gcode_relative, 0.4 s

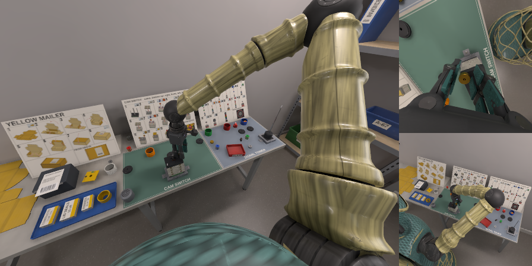R 563 -99 133, -1 0 -100, -81 59 1, 31. Base. Camera 129 -32 638, 70 -27 -66, -36 -93 0

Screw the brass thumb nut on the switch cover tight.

G91 G1 X7.7 Y-1.3 Z0.3 A0.4 B-0.2 C45.8 S30.7
